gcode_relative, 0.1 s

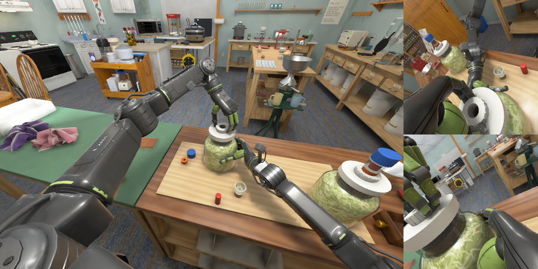R 567 128 105, 5 94 -34, 100 -6 0, 96, tips 15 -35 107, 21 121 115, 4 120 117, -12 117 115, -28 112 97. L 571 153 216, 0 0 -100, 27 96 0, 44, tips 22 -17 124, 24 -77 125, 6 -75 125, -10 -43 56, -22 -41 51. Base. Camera 103 35 558, 71 32 -63, 41 -91 0

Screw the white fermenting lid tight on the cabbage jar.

T2 G91 G1 X0.0 Y0.0 Z0.0 A-0.2 B-0.1 C-0.1 S28.7
